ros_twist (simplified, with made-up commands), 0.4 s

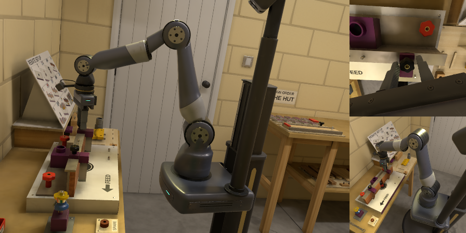R 483 -120 158, 0 0 -100, 23 -97 0, 37. Base. Camera 540 1042 542, -33 -91 -26, -94 30 15

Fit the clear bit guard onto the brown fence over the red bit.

twist: {linear: {x: -0.003, y: -0.032, z: 0.089}, angular: {x: 0.04, y: -0.25, z: -0.07}}
gripper: {position: 0.070}
cmd_vel: {linear: {x: 0.000, y: 0.000}, angular: {z: 0.000}}
